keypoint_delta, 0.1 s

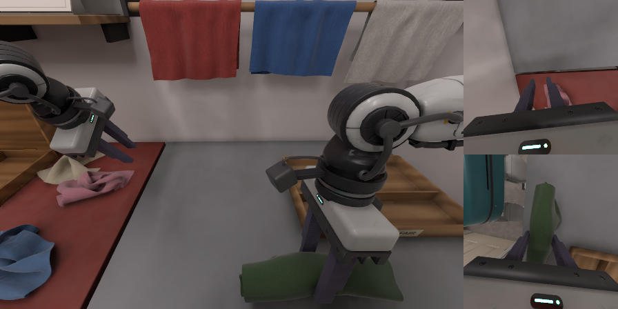R 136 336 126, 0 98 -18, 0 18 98, 57. L -271 283 387, 8 86 50, 0 50 -87, 30. Base. Camera 413, 0 60 80, 100 0 0

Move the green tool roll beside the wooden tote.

R528502492500500503500500494 L500500500500499499500499499 B500500500
